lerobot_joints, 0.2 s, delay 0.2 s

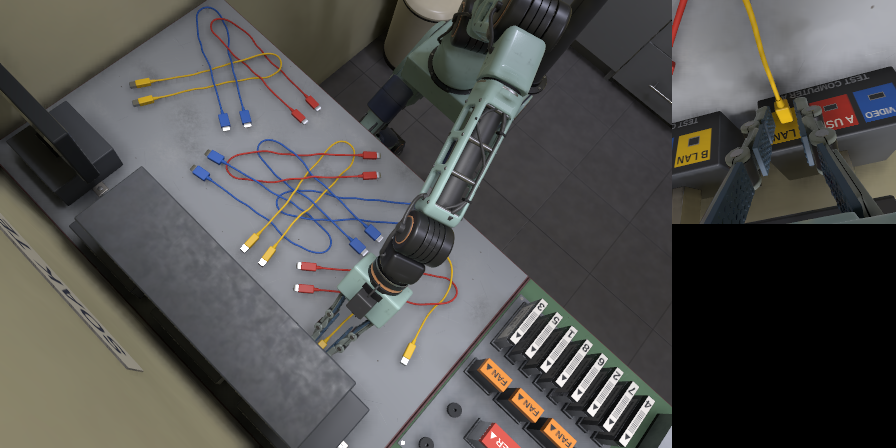R joints -31 35 -12 79 -12 33 31, 718 227 878, 59 0 -81, -1 100 0, 24. Torso joints 164. Base. Camera 851 229 1786, -31 -15 -94, -69 71 12
{"j1.pos": -31.0, "j2.pos": 35.5, "j3.pos": -11.8, "j4.pos": 78.7, "j5.pos": -12.1, "j6.pos": 33.1, "j7.pos": 31.2, "grip.pos": 17, "t1.pos": 163.7, "forward.pos": 0.0, "left.pos": 0.0, "turn_left.pos": 0.0}

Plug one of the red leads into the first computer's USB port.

{"j1.pos": -39.7, "j2.pos": 31.5, "j3.pos": -20.9, "j4.pos": 82.3, "j5.pos": -15.7, "j6.pos": 39.5, "j7.pos": 46.8, "grip.pos": 20, "t1.pos": 163.7, "forward.pos": 0.2, "left.pos": 0.0, "turn_left.pos": 0.0}
